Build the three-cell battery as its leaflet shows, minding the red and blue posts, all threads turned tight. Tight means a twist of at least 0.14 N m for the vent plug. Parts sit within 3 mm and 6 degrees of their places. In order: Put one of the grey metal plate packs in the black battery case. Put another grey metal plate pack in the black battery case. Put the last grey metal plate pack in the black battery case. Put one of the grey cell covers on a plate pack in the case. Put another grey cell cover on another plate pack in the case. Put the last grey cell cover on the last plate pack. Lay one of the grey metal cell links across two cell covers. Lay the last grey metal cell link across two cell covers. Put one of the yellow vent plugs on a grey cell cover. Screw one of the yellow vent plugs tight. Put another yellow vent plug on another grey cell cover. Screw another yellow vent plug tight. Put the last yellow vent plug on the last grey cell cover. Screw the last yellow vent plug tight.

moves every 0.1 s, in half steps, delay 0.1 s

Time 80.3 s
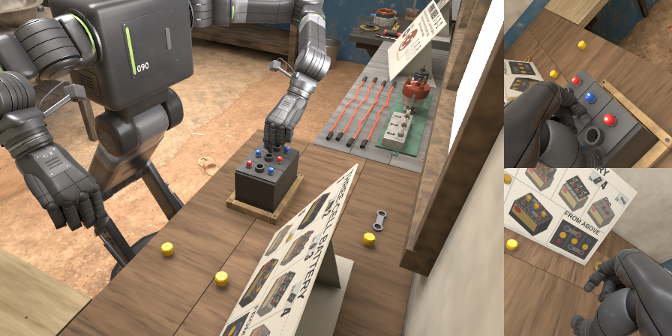C537 R434609358500600500581500442020t515522624i515572626m506544574r490541566l479539559e338580381 L517635455500600500566500575019t516477624i516429625m506457572r490459563l478460557e541572546

L501456502m500500501r500500502
L500454500l501500501
L500462500r500500501
L500478500
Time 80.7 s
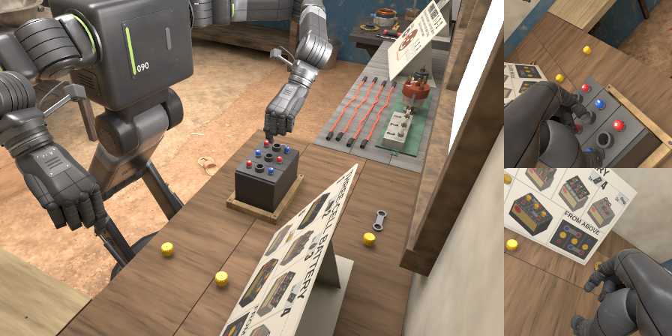C537 R434609358500600500581500442020t515522624i515572626m506544574r490541566l479539559e338580381 L517626455500600500566500575020t515478624i516429625m506456574r490459565l479460558e541569547

L503488501l500501501
hold
hold
hold
hold
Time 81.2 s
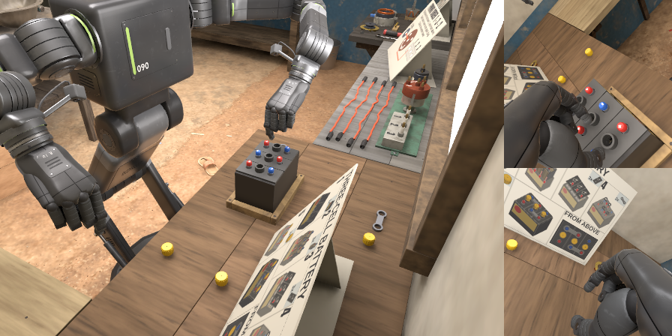C537 R434609358500600500581500442020t515522624i515572626m506544574r490541566l479539559e338580381 L518624455500600500566500575020t515478624i516429625m506456574r490460566l478461559e541568547

Li499499500
Lt500503501i499495501
Lt500514502i499484502
Lt500525501i500474500
Lt501529498i501475498
Li501482497
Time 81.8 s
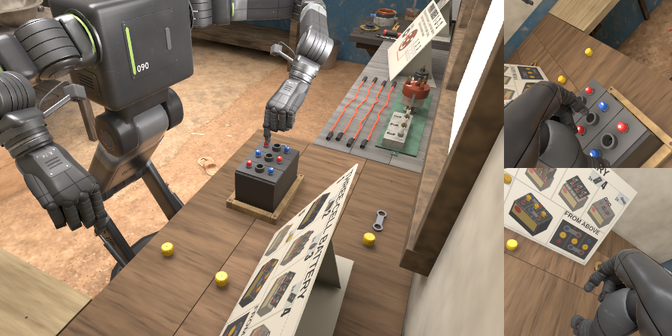C537 R434609358500600500581500442020t515522624i515572626m506544574r490541566l479539559e338580381 L518624455500600500566500575050t515497626i515407627m506456574r490460566l478461559e541568547

hold
Lt500504499
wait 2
L507500515500502500500t500497501i500503501
L511500529500506500500t500491501i500508501
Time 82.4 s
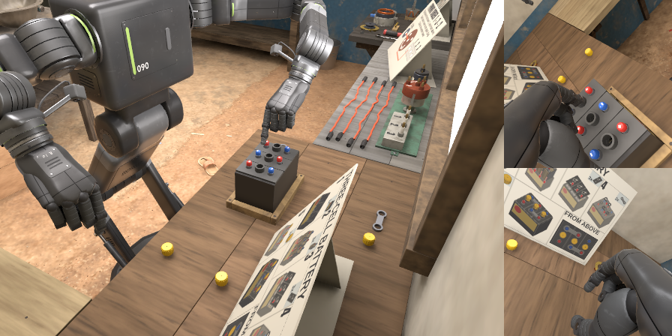C537 R434609358500600500581500442020t515522624i515572626m506544574r490541566l479539559e338580381 L518624455500600500566500575071t515512623i515396624m506456574r490460566l478461559e541568547

L515500538500508500500t500487501i500512501
L518498539500508500500t500488500i500510500
L518500539500508500500t500491497i500505498
L517502537500510500500t500490491i500507490e491496527
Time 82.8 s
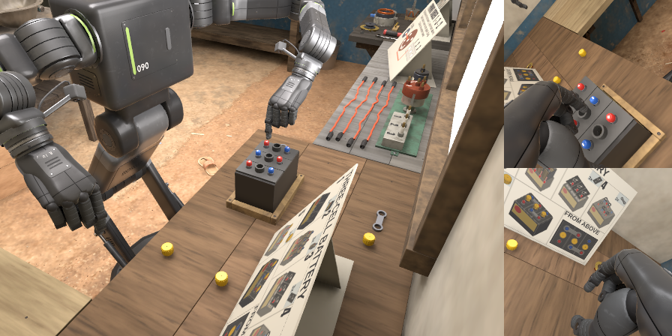C537 R434609358500600500581500442020t515522624i515572626m506544574r490541566l479539559e338580381 L520624461500600500569500572052t516500624i515409626m506456574r490460566l478461559e539569553

L515504535500510500500t500488483i500511482
L515504535500508500500t500491486i500510484
L514508534501508502500t500490491i501509491
L514510534501508502500t501490497i502510498
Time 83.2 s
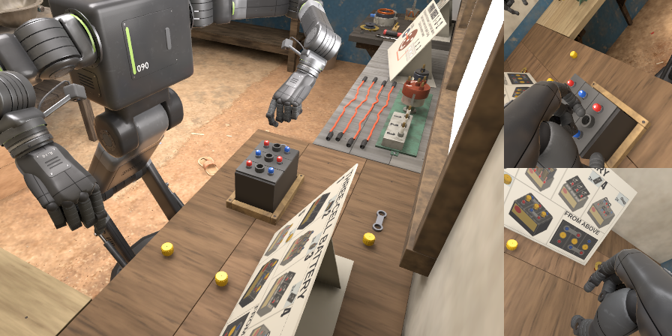C537 R434608358500600500581500442020t515522624i515572626m506544574r490541566l479539559e338580381 L523625467500600500573500568033t516486612i516421612m506456574r490460566l478461559e537569558

L515512531500508500500t500497498i500503499
L515512531500508500500t500501499i500501500
L514514529500508500500t500499500i500502500
L511518529500508500500
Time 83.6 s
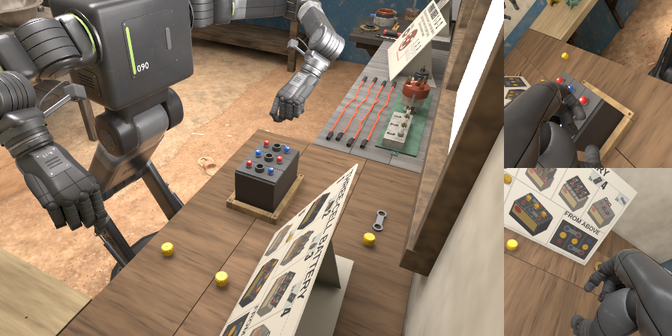C537 R434609358500600500581500442020t515522624i515572626m506544574r490541566l479539559e338580381 L526627474500600500577500564022t516479606i517428607m506456574r490460566l478461559e535570562

L511522529500510500500
L512522526500510500500i500501500
L511524524500508500500t501495499i501505499m500500498r500500498l501500498
L511526524502508499500t500499500i500501500m500500501r500500501l501500500
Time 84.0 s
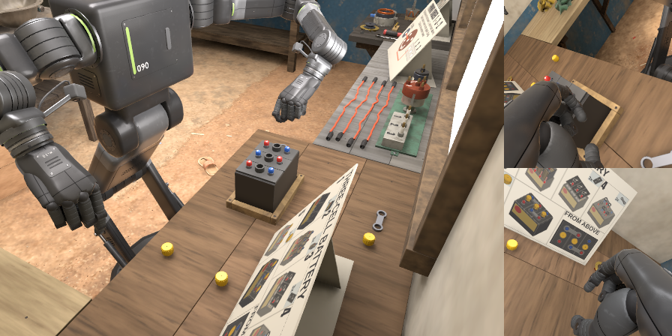C537 R434608358500600500581500442020t515522624i515572626m506544574r490541566l479539559e338580381 L528631480500600499581500558018t516477606i517431607m506456574r490460566l478461559e534571565

L511528521502508499500t501496499i501504499m500500499r500500499l500500499
L511530521500508500500t500501501i499498501m500500501r500500501l500500501
L508532521500508500500
L508534521500508500500e498502504
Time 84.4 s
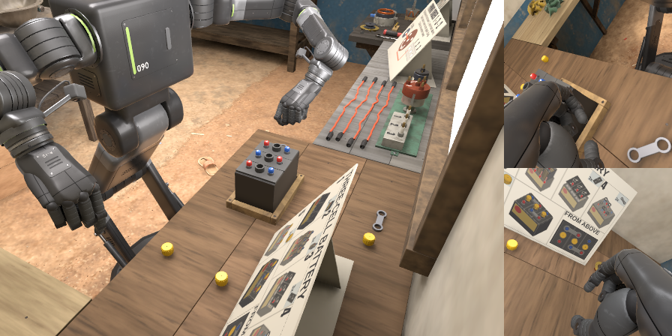C537 R434608358500600500581500442020t515522624i515572626m506544574r490541566l479539559e338580381 L530637484500600500584500554013t517473606i518434607m506457573r490460565l479461559e533573567

L507532519500508500500i500499500
L510532520500510500500
L510534520500510500500
L509534518500508500500
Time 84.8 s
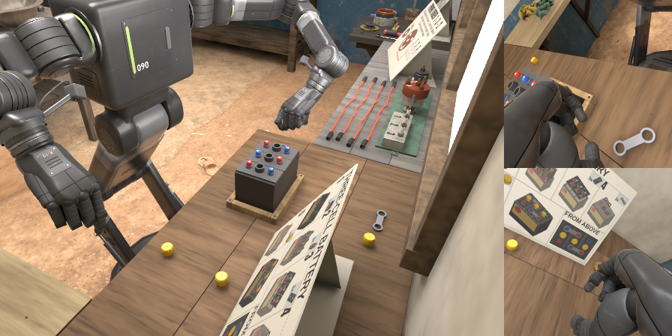C537 R434608358500600500581500442020t515522624i515572626m506544574r490541566l479539559e338580381 L531644489500600500587500549016t517475607i517432608m506457574r490460566l479461559e533574567

L507538519500508500500
L507542519500508500500
L507544515
L505542508500502500500
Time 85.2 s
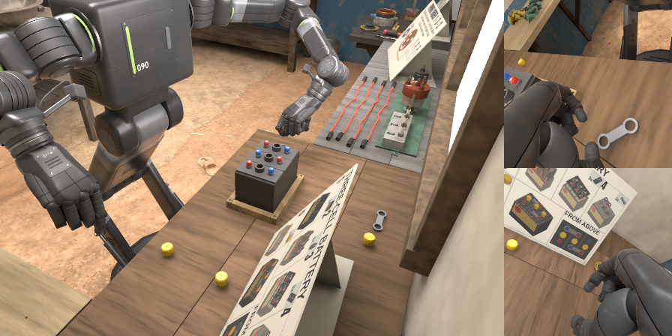C537 R434608358500600500581500442020t515522624i515572626m506544574r490541566l479539559e338580381 L533652492500600500590500543016t517475607i517432608m506457574r490460566l479461559e533577567

L502528503500502500500
hold
L502500499
hold
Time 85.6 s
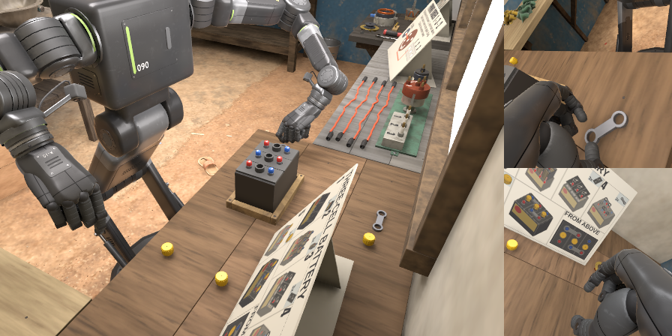C537 R434608358500600500581500442020t515522624i515572626m506544574r490541566l479539559e338580381 L534658494500600500591500542016t517475607i517432608m506457574r490460566l479461559e533579566

hold
hold
hold
L502498499
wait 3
L494512502
L488526503
L482540505
L482544505e501510494
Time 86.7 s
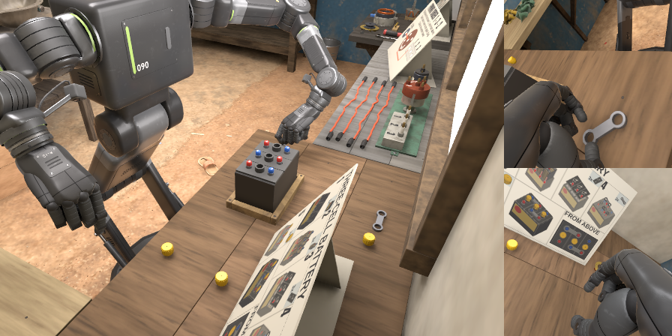C537 R434608358500600500581500442020t515522624i515572626m506544574r490541566l479539559e338580381 L532660494500600500591500542016t517475607i517432608m506457574r490460566l479461559e533580566

L486540504
L494530502
L498518501
hold
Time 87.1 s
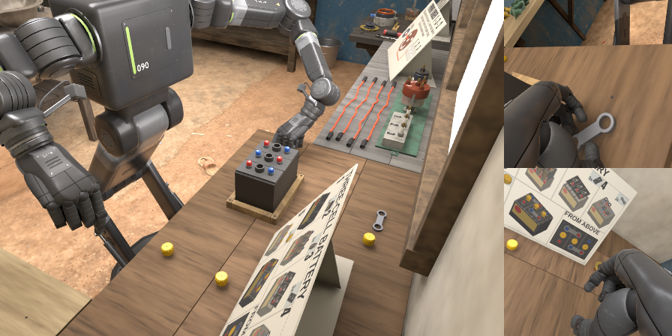C537 R434609358500600500581500442020t515522624i515572626m506544574r490541566l479539559e338580381 L530668494500600500591500542016t517475607i517432608m506457574r490460566l479461559e533582564

hold
Lt500497499i500503500
Lt501495499i501505500
hold
Lt500497500i500505500
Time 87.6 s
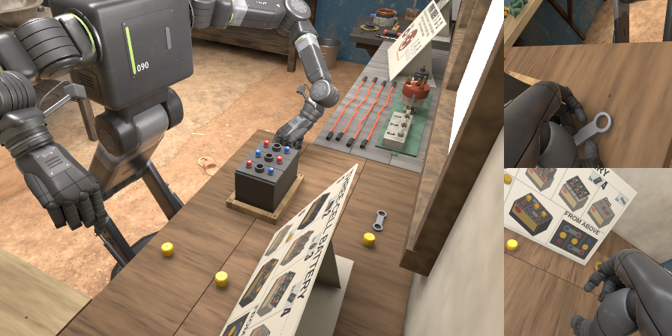C537 R434608358500600500581500442020t515522624i515572626m506544574r490541566l479539559e338580381 L529669494500600500591500542012t517473606i517434608m506457574r490460566l479461559e533583564

Li500505500
Lt500498500i500505500
Lt500497500i500505500
Lt500497500i500499500
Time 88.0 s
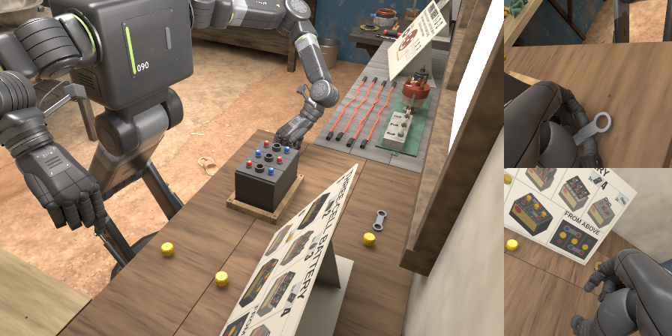C537 R434608358500600500581500442020t515522624i515572626m506544574r490541566l479539559e338580381 L529669494500600500591500542006t517469606i518440608m506457574r490460566l479461559e533583564

Lt500499499i500502499
Lt501497498i501504498m500500497r500500498l500500498
Lt501497498i501506497r500500497l501500497
Lm500500497r500500497
Lt500495498i501507497m500500497r500500497l501499497
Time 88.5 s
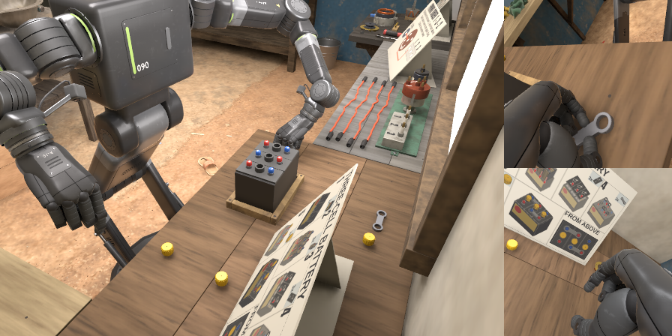C537 R434608358500600500581500442020t515522624i515572626m506544574r490541566l479539559e338580381 L529669494500600500591500542004t518468606i518441608m506457572r490460564l479461558e533583564

Lm500500497r500500497
Lm500500497r500500497l500500498
Lm500500497r500500497l500500498
L502492499
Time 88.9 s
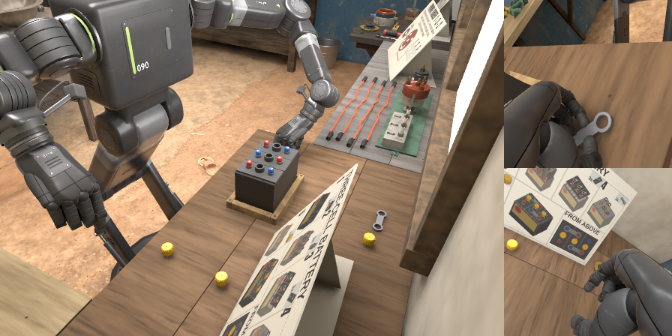C537 R434608358500600500581500442020t515522624i515572626m506544574r490541566l479539559e338580381 L529669494500600500591500542004t518468606i518441608m506456568r490460561l479460555e533583564

L502482499m500500497r500499497l500499498
L500466496501494502500
L496452490501484502500
L491440482500466500500m500499498r499499499l500499499
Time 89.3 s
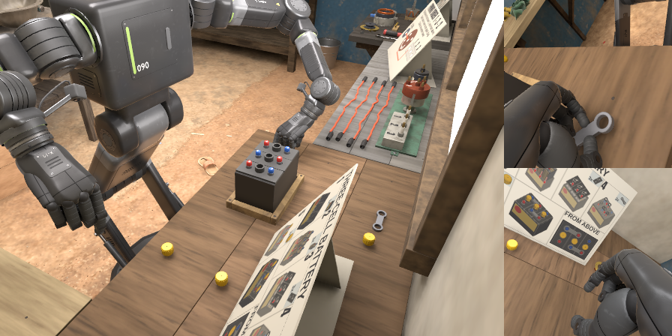C537 R434609358500600500581500442020t515522624i515572626m506544574r490541566l479539559e338580381 L529666494500600500590500543004t518467606i518441608m506456565r490459557l479459552e533581565

L486430471500448500500
L482424461500432500500
L479420456500424500500r500498499
L476422456500424500500e482470531
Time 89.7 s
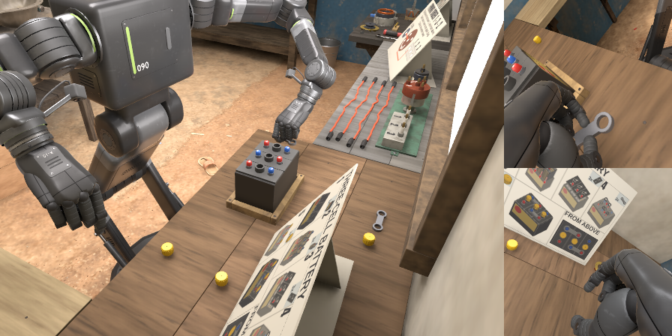C537 R434608358500600500581500442020t515522624i515572626m506544574r490541566l479539559e338580381 L527653489500600500572500570005t518467606i518441608m506455563r490458557l478458551e530576572

L476428456500428500500e489472519
L476438456501430502500e497478507
L477450453499434503500
L477460453498438501500
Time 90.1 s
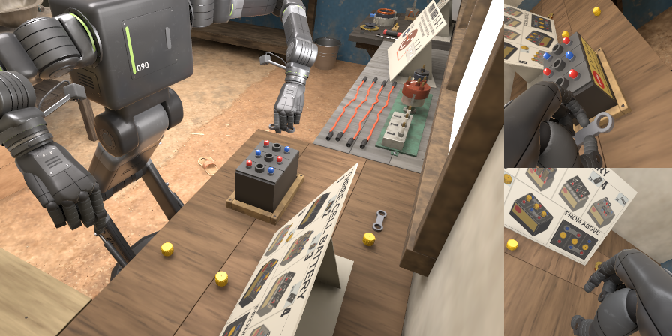C537 R434608358500600500581500442020t515522624i515572626m506544574r490541566l479539559e338580381 L522638480500600501529499596004t518467606i518441608m506455563r490457556l478458551e527571577

L475466450500440500500
L475472447500438500500
L473478439500434500500
L467486431500428500500
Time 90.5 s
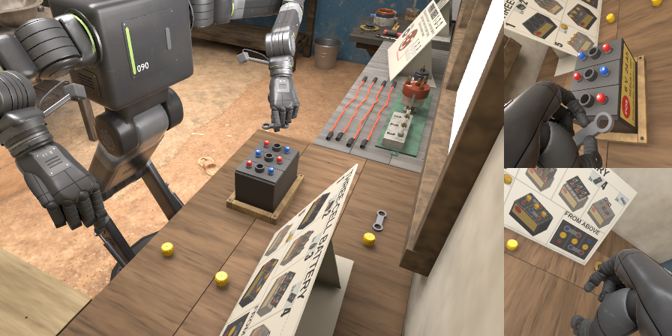C537 R434608358500600500581500442020t515522624i515572626m506544574r490541566l479539559e339580381 L517632471500600501492499600004t518467606i518441608m506455563r490457556l478458551e532571569

L463490419500424500500
L461496416500422500500
L461498416499422498500
L462504422499428498500
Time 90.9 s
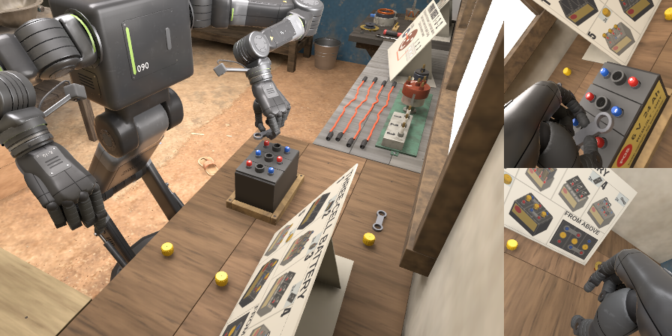C537 R434608358500600500581500442020t515522624i515572626m506544574r490541566l479539559e339580381 L509629455499600500440499580004t518467606i518441608m506455563r490457556l478458551e541577540

L467508438500440500500e478524348
L478520462502460499500e480516401
L492526484502480499500
L499522498
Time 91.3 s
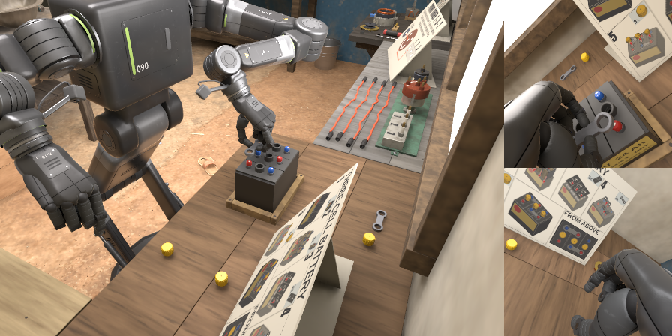C537 R434609357500600500581500441020t515522624i515572626m506544574r490541566l479539559e339580381 L503631441500600499413500549004t518467606i518441608m506455563r490457556l478458551e539583509

L501508502
hold
hold
L500500500
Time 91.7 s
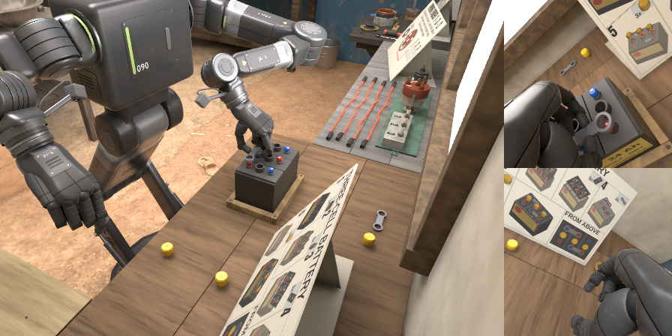C537 R434608358500600500581500442020t515522624i515572626m506544574r490541566l479539559e339580381 L502634441500600500412500547004t518467606i518441608m506455563r490457556l478458551e538585507

L501508502
L502516503
L502522503500498500500
L501522502
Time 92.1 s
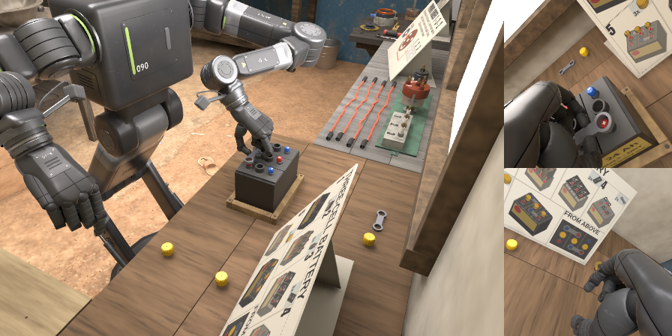C537 R434609358500600500581500441020t515522624i515572626m506544574r490541566l479539559e338580381 L502636441500600500412500547004t518467606i518441608m506455563r490457556l478458551e538586508

L501520502
L501514502
hold
hold
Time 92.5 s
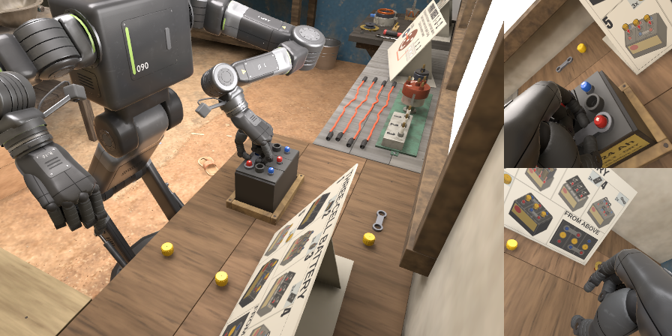C537 R434609358500600500581500442020t515522624i515572626m506544574r490541566l479539559e339580381 L502640441500600500411500546005t518467606i518441608m506455563r490457556l478458551e537589508

L501504502
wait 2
Lt500498499i501504498
Lt500500501i500501500
Lt500501500i500499500
Lt500502500i500498500
Lt500503500i500497500
Lt500503500i499497501
Lt499507500i498492500m500501504r500502503l500501501
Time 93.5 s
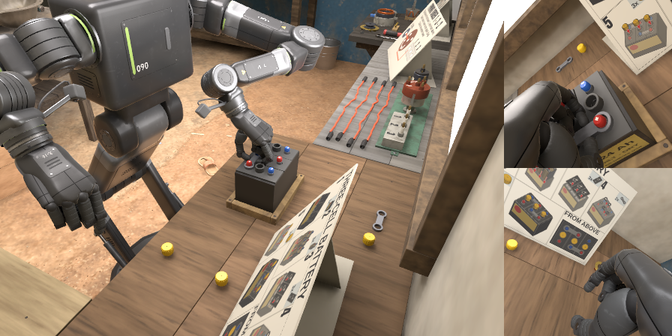C537 R434609358500600500581500442020t515522624i515572626m506544574r490541566l479539559e338580381 L502640441500600500411500546008t518470606i518439607m506455563r490457556l478458551e537589508

Lt499507501i498491501m500502507r500503504l501502505
Lt499506501i499491501m500501508r500502507l500501504
Lm500500506l500501503
L502492503t499503500i499495501m500499504r500501503l500500502
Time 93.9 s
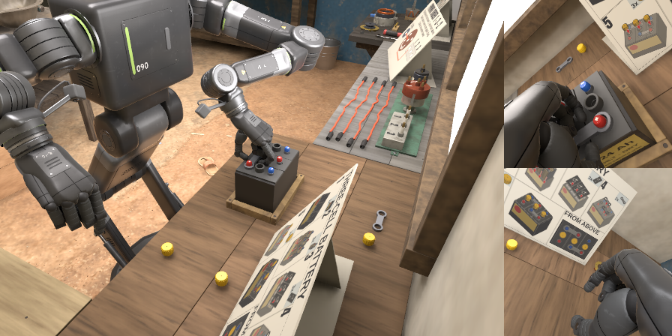C537 R434609358500600500581500441020t515522624i515572626m506544574r490541566l479539559e338580381 L502640441500600500411500546017t517476606i517432607m506457569r490460560l478460555e537589508

L504472502t500500499i500499500m500499503r500500503l501501504
L519456497t500496499i500505499m500499500r500500501l501500502e509468504
L547448489t501493499i501508498m500500497r500499498l501499498
L578458481t500499500i500501500m500500501r500500501l500500501
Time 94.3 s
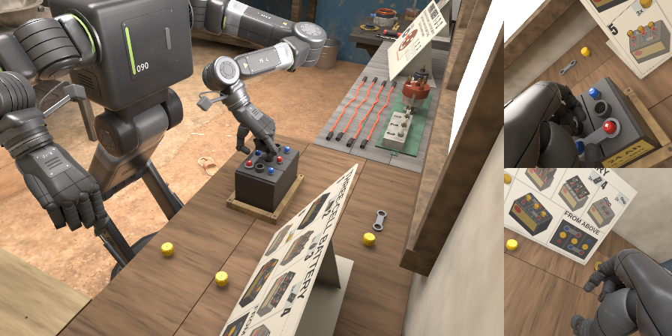C537 R434609358500600500581500442020t515522624i515572626m506544574r490541566l479539559e339580381 L505634441500600500411500546017t517475606i517432607m506456573r490460565l479461558e538586508

L599476477t500501500i500500501
L611492474t500502501i500498501e511476540
L616498473r500500501
L613498473i500499500
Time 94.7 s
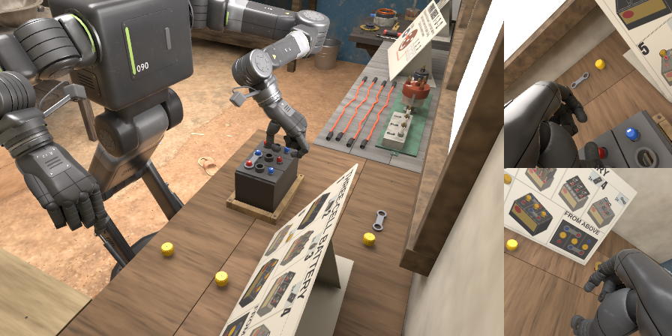C537 R434609358500600500581500442020t515522624i515572626m506544574r490541566l479539559e339580381 L525630435500600500411500546016t517475606i517432608m506456574r490460566l478461559e541580516

L613498473497498499500
L613502473e502494506
L611510474e500498496
L609522473e498504485
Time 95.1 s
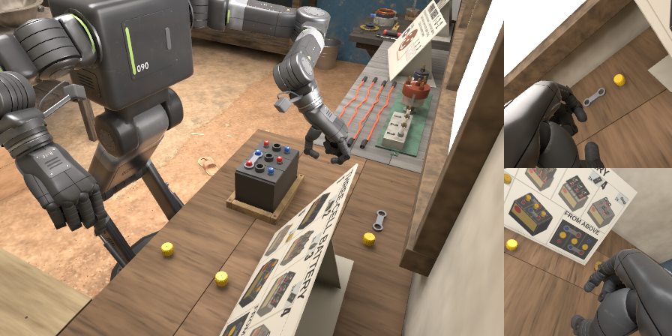C537 R434609358500600500581500442020t515522624i515572626m506544574r490541566l479539559e338580381 L547630430500600500411500545016t517475607i517431608m506456574r490460566l478461559e542578519

L605538475e496514479
L598556478e493522471
L589572479
L578580481499498498500
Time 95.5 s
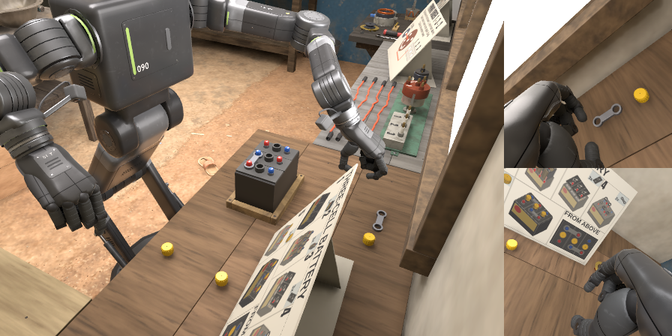C537 R434609358500600500581500441020t515522624i515572626m506544574r490541566l479539559e338580381 L568639424499600500411500545016t517475607i517431608m506456574r490460566l478461559e541580516

L567582483
L552576488
L527562494
L509542499
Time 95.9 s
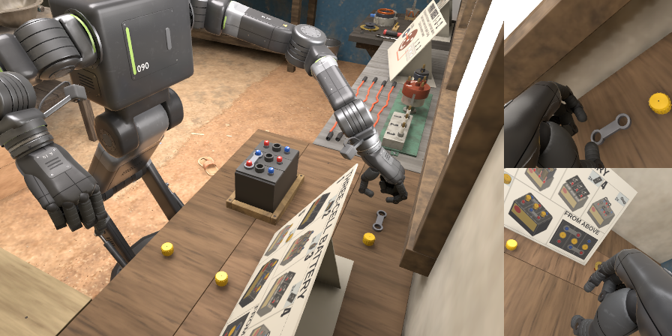C537 R434609358500600500581500441020t515522624i515572626m506544574r490541566l479539559e338580381 L581654421500600500410500544016t517475607i517431608m506456574r490460566l478461559e537587508

hold
L498504501
hold
hold
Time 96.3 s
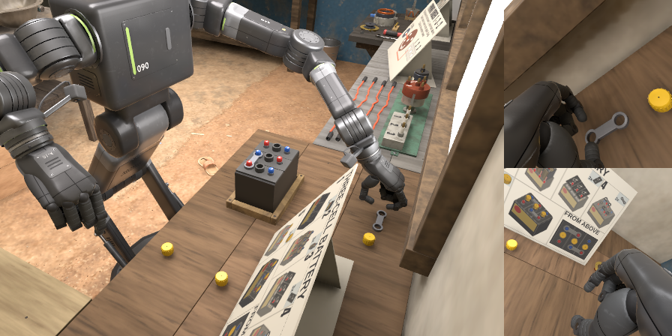C537 R434609358500600500581500442020t515522624i515572626m506544574r490541566l479539559e338580381 L581658421500600500410500544016t517475607i517431608m506456574r490460566l478461559e536590506

hold
hold
L499498503
hold
hold
L499498503
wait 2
L503512498
L506524491
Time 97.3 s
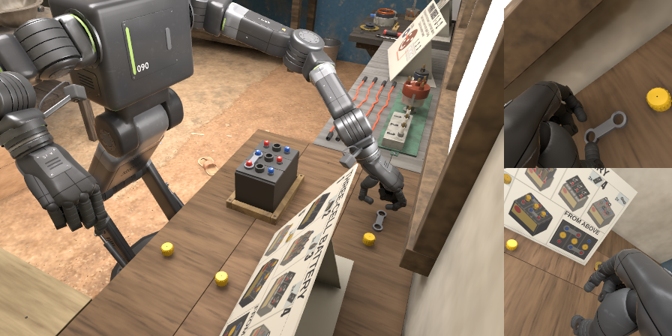C537 R434609358500600500581500442020t515522624i515572626m506544574r490541566l479539559e338580381 L581658421500600500410500545016t517475607i517431608m506456574r490460566l478461559e536590506

L506538487
L507540486
L505538490500500500500
L502528496
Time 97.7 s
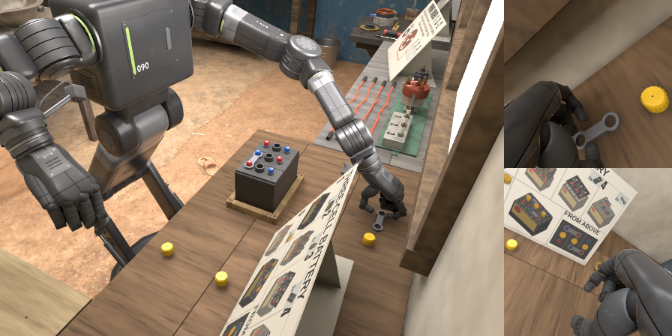C537 R434609358500600500581500442020t515522624i515572626m506544574r490541566l479539559e338580381 L582665419500600500410500545016t517475607i517431608m506456574r490460566l478461559e533594501

L501516502500500500500
hold
hold
Lt500497500i500503500
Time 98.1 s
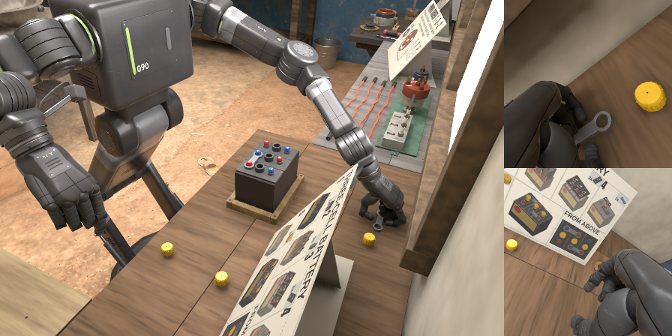C537 R434609358500600500581500442020t515522624i515572626m506544574r490541566l479539559e339580381 L583669418500600500411500545016t517475607i517431608m506456574r490460566l478461559e531596499

Lt500495500i500505500
hold
Li501505500
Lt501498500i501505500
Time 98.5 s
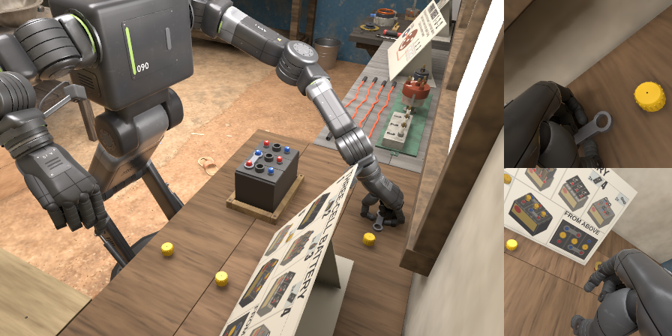C537 R434609358500600500581500442020t515522624i515572626m506544574r490541566l479539559e338580381 L583669418500600500411500545010t517471607i518436608m506456574r490460566l478461559e531596499

Li501505500
Lt500497500i499500500
Lt500497500
Lt500500499i500502499
Lt500499498i501506498m500500497r500500498l501500498
